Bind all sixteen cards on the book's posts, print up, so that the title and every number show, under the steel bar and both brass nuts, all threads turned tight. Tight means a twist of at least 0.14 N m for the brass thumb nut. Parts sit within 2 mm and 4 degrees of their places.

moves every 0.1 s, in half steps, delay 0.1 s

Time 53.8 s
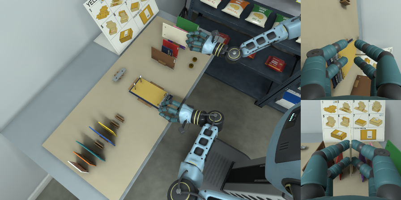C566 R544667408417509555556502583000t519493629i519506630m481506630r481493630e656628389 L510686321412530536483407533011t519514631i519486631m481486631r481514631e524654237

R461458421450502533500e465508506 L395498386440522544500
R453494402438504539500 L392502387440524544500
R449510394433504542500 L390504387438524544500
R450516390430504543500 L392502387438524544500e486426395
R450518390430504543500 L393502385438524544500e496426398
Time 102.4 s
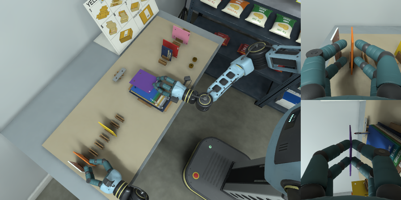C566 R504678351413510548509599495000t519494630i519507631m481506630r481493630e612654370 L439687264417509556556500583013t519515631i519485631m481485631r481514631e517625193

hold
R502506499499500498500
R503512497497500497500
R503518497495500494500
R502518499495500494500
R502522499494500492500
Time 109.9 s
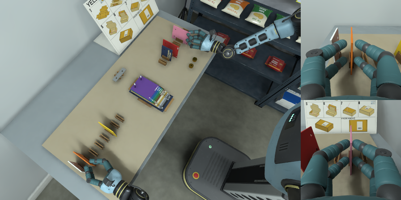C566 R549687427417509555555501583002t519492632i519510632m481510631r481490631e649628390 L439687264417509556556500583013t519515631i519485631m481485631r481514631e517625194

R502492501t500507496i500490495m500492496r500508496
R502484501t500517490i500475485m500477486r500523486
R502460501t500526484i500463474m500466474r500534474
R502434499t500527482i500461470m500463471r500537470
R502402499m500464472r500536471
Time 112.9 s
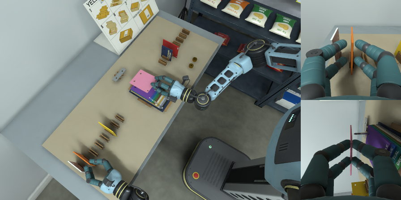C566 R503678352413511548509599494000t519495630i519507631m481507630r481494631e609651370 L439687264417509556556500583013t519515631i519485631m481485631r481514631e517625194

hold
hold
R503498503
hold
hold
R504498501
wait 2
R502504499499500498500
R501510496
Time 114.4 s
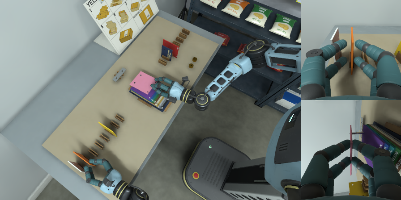C566 R503681351413514547512599492000t519495630i519507631m481507630r481494631e609652370 L439687264417509556556500583013t519515631i519485631m481485631r481514631e517625194

R502520501490500484500t500524485i500462470r500536471
R502514499
hold
R502504501497500497500
hold
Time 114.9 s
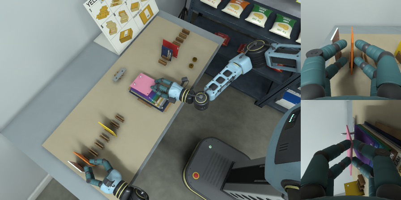C566 R502685351415523547520597488000t519495630i519507631m481507631r481494630e609652370 L439687264417509556556500583013t519515631i519485631m481485631r481514631e517625194

hold
hold
R502500501500500500500t500519490i500469479m500470479r500529480
Rt500507497i500488495m500489495r500511495
Rt500499500i500501500m500501500r500499500
Rt500497500i500503500m500503500r500497500
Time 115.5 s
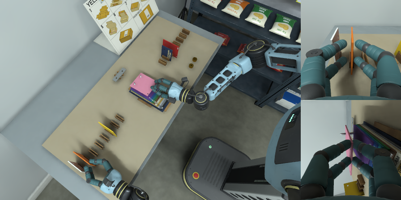C566 R502685351415524547520597487000t519495630i519508631m481508631r481494630e609652370 L439687264417509556556500583013t519515631i519485631m481485631r481514631e517625194

R504496501t500495500i500505500m500504500r500495500
Rt500493500i500506499m500506500r500493500
Rt500493500i500504499
Rt500496500r500496500
hold
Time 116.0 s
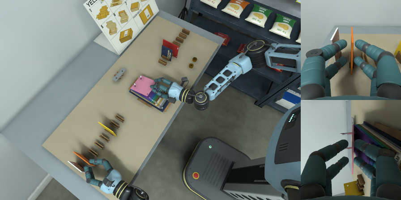C566 R503685351415524546520597487011t519487631i519514631m481514631r481487631e609652370 L439687264417509556556500583013t519515631i519485631m481485631r481514631e517625194

Rm500499500
Rm500499500
R499498502501508498500
R497498503501514496500
R501498498502520494500
R509498492501522496500
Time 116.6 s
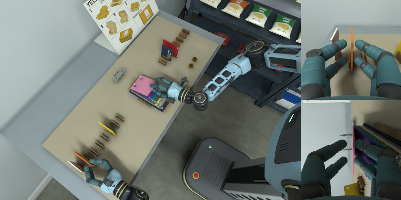C566 R502685352418525551521597486014t519485631i519515631m481515631r481485631e607652368 L439687264417509556556500583013t519515631i519485631m481485631r481514631e517625194

R519498487501524498500
R524498482500524500500
R527498479500524500500
R531498482502524499500
R540494493508518494500
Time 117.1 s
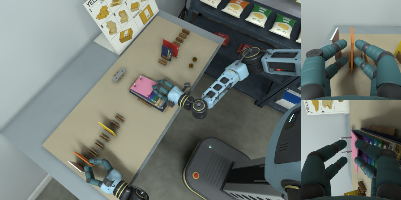C566 R505685349426526562520597483014t519485631i519515631m481515631r481485631e605655363 L439687264417509556556500583013t519515631i519485631m481485631r481514631e517625194

R549486511515512486500
R561480540529502475500e524480543
R570478565542492465500e538464566
R570488584555484458500
R564498593562480454500
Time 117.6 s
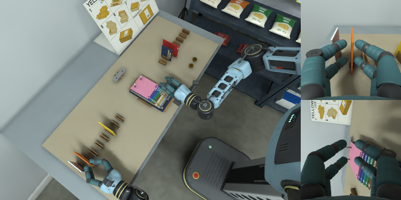C566 R517682356432524569535594502014t519485631i519515631m481515631r481485631e609652370 L439687264417509556556500583013t519515631i519485631m481485631r481514631e517625194

R558506597567478454500
R555508599569476454500
R555510601569476454500
R555510601569474454500
R555510599569476454500
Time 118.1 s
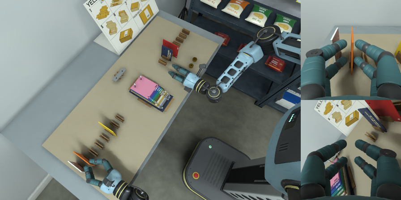C566 R526683373427515567555571544014t519485631i519515631m481515631r481485631e619644380 L439687264417509556556500583013t519515631i519485631m481485631r481514631e517625194

R555510599569476454500
R555510599569476454500
R552510597569476454500e560448529
R540510594561478458500e545452522
R524510587553480464500
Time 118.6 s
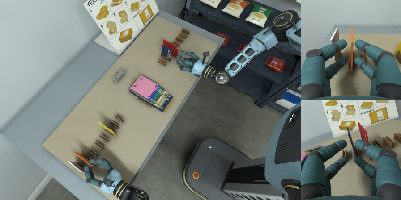C566 R536685392420509559560524577014t519485631i519515631m481514631r481485631e632634388 L439687264417509556556500583013t519515631i519485631m481485631r481514631e517625194

R499508573535486475500
R477506556
R475504534
R482500518502500499500
hold
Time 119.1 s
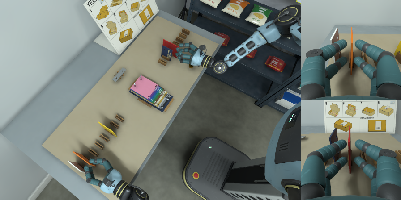C566 R534687404417509555555500584014t519485631i519515631m481514631r481485631e634629390 L439687264417509556556500583013t519515631i519485631m481485631r481514631e517625194

hold
hold
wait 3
R503500497
R501500496
hold
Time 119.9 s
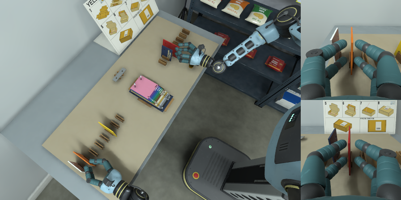C566 R534687405417509555555500583014t519485631i519515631m481514631r481485631e633630390 L439687264417509556556500583013t519515631i519485631m481485631r481514631e517625194

hold
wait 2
Rt500504500i500496500m500494499r500504500
R500498500m500494499
Rt500504500m500495500r500504500
Rt500504500i500496500m500496500r500504500
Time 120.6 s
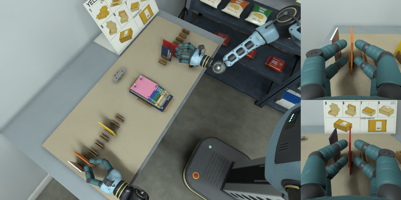C566 R533687404417509555555500583007t519489631i519512631m481510631r481488631e633630390 L439687264417509556556500583013t519515631i519485631m481485631r481514631e517625194

R502498501t500504500i500496500m500496500r500504500
Rt500504500i500496500m500495500r500504500
R502492501t500504500i500496500m500501500r500499500
R502484499t500505498i500492497m500492496r500509496
R502462499t500514492i500477487m500477486r500524486
